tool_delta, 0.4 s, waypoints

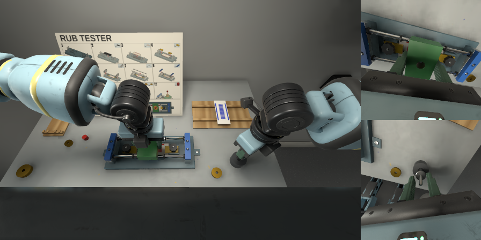R 195 428 175, 0 100 0, 86 0 51, 28. L -101 446 205, 0 100 0, 100 0 1, 58. Base. Head 0 56. Camera 514, 0 83 56, 100 0 0

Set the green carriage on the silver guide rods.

R499499508500500500500 L500500508500500500470 B500501500 E500500
